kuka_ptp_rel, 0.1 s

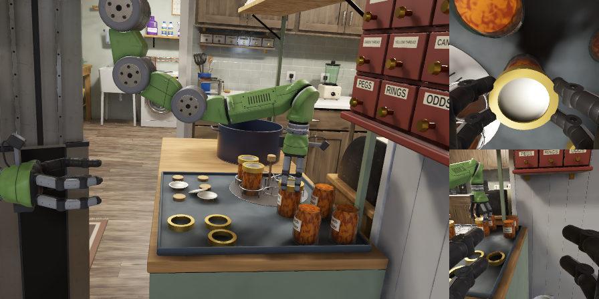R joints 6 -46 77 48 122 -94 17, 446 34 226, 30 95 0, 95 -30 0, 81, tips 18 -49 147, 18 48 147, -18 48 147, -18 -49 147. L joints 53 10 44 51 131 132 -148, 382 613 112, 0 0 -100, 68 -73 -1, 55, tips 19 35 146, 18 -36 146, -18 -35 146, -18 35 146. Torso joints 812. Base. Camera 1119 -144 485, -79 55 -27, 55 83 7

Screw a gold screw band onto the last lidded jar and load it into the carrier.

R: GRIP(82.2)
R: SET_thumb({thumb_x 0.0, thumb_y -1.9, thumb_z 0.1})
R: SET_index({index_x 0.0, index_y 1.2, index_z 0.0})
R: SET_middle({middle_x 0.0, middle_y 1.2, middle_z 0.0})
R: SET_ring({ring_x 0.0, ring_y -1.6, ring_z 0.0})
L: PTP_REL {A1 -0.08, A2 0.04, A3 0.02, A4 -0.02, A5 -0.11, A6 0.15, A7 0.26}
L: GRIP(40.5)
